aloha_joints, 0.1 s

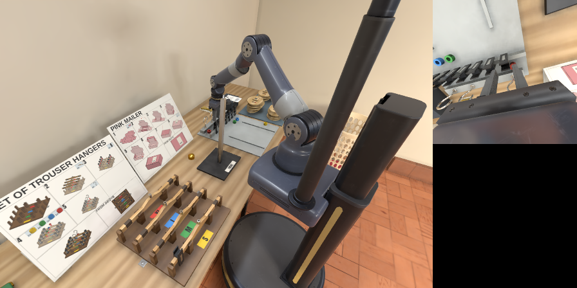R joints 11 60 66 0 53 -27, 606 -105 120, 1 0 -100, -27 96 0, 34. Torso joints 544. Base. Camera -173 708 776, 55 -58 -60, -71 -71 4
[0.192, 1.048, 1.155, 0.006, 0.933, -0.471, 0.31, 0.544, 0.000, 0.000, 0.000]

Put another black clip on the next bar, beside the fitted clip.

[0.192, 1.052, 1.155, 0.006, 0.928, -0.471, 0.31, 0.544, 0.000, 0.000, 0.000]
